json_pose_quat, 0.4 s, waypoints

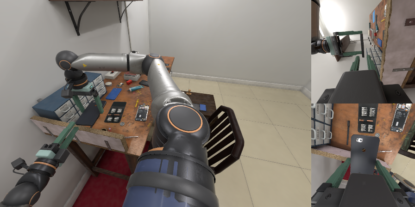R 438 -399 208, 1 0 -100, -98 -18 -1, 78. L 456 -300 200, 17 -98 0, 0 0 -100, 22. Camera 60 -82 591, 18 -74 -65, -97 -24 0
{"right": {"position": [0.438, -0.399, 0.208], "rotation": [0.002, -0.768, 0.641, -0.005], "gripper": 0.078}, "left": {"position": [0.456, -0.300, 0.200], "rotation": [0.063, -0.060, 0.703, -0.706], "gripper": 0.022}}

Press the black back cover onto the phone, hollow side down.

{"right": {"position": [0.415, -0.464, 0.200], "rotation": [-0.001, -0.767, 0.642, -0.003], "gripper": 0.068}, "left": {"position": [0.448, -0.254, 0.201], "rotation": [0.063, -0.060, 0.702, -0.707]}}
